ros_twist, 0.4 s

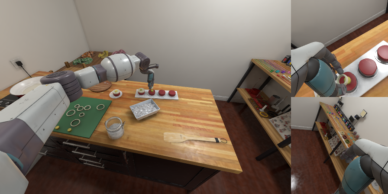R 422 -586 1307, 0 0 -100, 69 -72 0, 119, tips 21 -14 152, 30 130 154, 6 130 155. L 888 125 994, -19 -12 -97, -98 4 19, 24, tips 21 -33 153, 30 -80 155, 5 -74 154. Base. Head 12 41. Camera 149 15 1525, 74 15 -66, 20 -98 0

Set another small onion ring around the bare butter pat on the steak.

right_twist: {linear: {x: 0.000, y: 0.000, z: 0.000}, angular: {x: 0.00, y: 0.00, z: 0.00}}
right_gripper: {position: 0.119}
right_thumb: {thumb_x: 0.000, thumb_y: 0.000, thumb_z: 0.000}
right_index: {index_x: 0.000, index_y: 0.000, index_z: 0.000}
right_middle: {middle_x: 0.000, middle_y: 0.000, middle_z: 0.000}
left_twist: {linear: {x: 0.006, y: -0.014, z: -0.034}, angular: {x: 0.00, y: 0.00, z: 0.00}}
left_gripper: {position: 0.009}
left_thumb: {thumb_x: 0.000, thumb_y: 0.000, thumb_z: 0.000}
left_index: {index_x: 0.000, index_y: 0.000, index_z: 0.000}
left_middle: {middle_x: 0.001, middle_y: 0.003, middle_z: -0.001}
cmd_vel: {linear: {x: 0.000, y: 0.000}, angular: {z: 0.000}}
head: {pan: 0.00, tilt: 0.00}
